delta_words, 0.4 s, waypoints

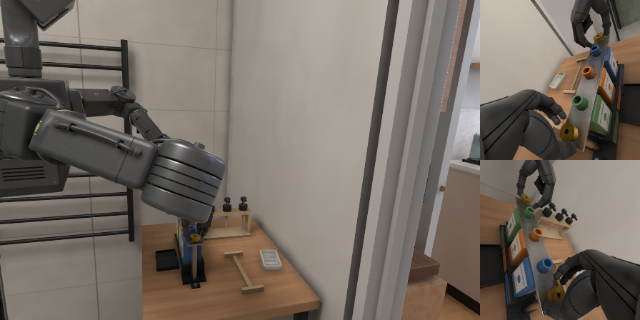R -103 384 750, 0 100 -1, 56 0 83, 33, tips 13 16 104, 20 61 105, 5 63 105, -9 34 50, -18 33 45. L -164 382 966, 0 100 -1, -94 0 35, 34, tips 13 -16 105, 20 -62 106, 5 -62 105, -9 -35 48, -19 -35 44. Base. Camera 517, 1 23 97, 100 -4 0

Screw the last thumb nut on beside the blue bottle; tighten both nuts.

R right 12 away 24 tipright 1 close 7t500501500i500501500m500501500r500500503l500500502 L right 26 near 6 tipaway 0 close 7t500498499i500499500m500499500r500502507l501501504 B500500500
